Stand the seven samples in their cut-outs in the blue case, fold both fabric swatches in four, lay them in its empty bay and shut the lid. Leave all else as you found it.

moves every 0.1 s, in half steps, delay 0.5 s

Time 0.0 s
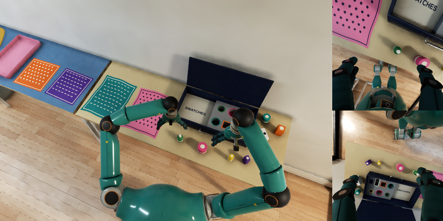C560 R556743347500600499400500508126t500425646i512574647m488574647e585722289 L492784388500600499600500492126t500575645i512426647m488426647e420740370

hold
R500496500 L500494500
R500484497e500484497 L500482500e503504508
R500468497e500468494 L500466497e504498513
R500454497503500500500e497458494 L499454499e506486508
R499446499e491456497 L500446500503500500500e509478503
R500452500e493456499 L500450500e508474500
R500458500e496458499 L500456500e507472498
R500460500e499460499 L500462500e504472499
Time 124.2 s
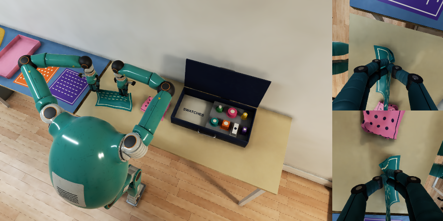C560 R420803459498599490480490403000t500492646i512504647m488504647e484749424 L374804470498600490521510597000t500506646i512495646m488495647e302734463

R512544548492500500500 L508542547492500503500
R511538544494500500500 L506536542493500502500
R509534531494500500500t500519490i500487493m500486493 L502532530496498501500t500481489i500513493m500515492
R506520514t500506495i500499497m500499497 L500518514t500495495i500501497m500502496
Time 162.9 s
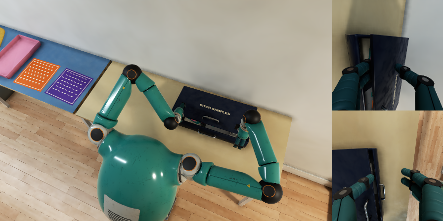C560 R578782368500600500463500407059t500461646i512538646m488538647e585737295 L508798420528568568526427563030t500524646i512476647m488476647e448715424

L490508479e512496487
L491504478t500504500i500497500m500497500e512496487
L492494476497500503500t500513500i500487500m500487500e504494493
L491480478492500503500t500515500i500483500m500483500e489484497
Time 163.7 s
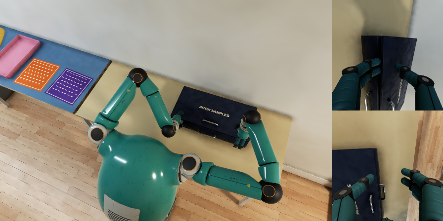C560 R578782368500600500463500407059t500461646i512538646m488538647e585736295 L504804411527568567526427563032t500525646i512476646m488476646e454718421

L500462497485500507500
L500488500
hold
L500500500
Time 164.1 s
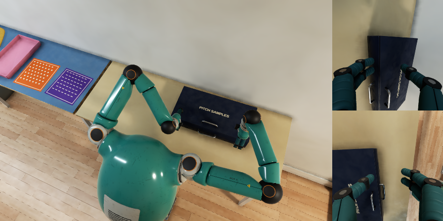C560 R578782368500600500463500407059t500461646i512538646m488538647e585737295 L503794408524578559529437572059t500538646i512462646m488462647e446712423

hold
hold
hold
hold
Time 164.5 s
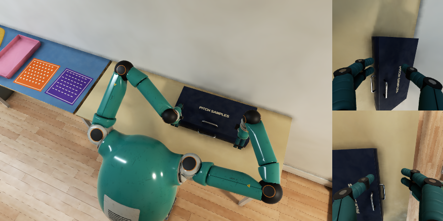C560 R578782368500600500463500407059t500461646i512538646m488538647e585737295 L502785407519585549533448579060t500539646i512462646m488462647e439710426

hold
hold
hold
hold
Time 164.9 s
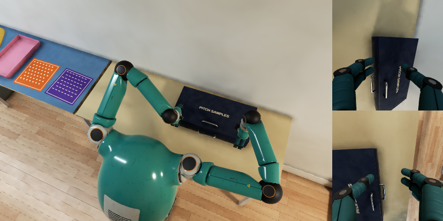C560 R578782368500600500463500407059t500461646i512538646m488538647e585737295 L502785407519585549533448579060t500539646i512462646m488462647e439710426

hold
hold
hold
hold
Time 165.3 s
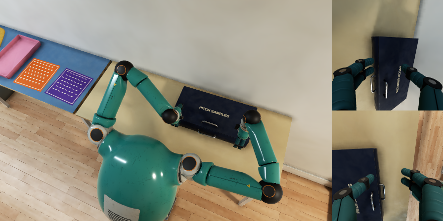C560 R578782368500600500463500407059t500461646i512538646m488538647e585737295 L502785407519585549533447579060t500539646i512462646m488462647e439710426

done
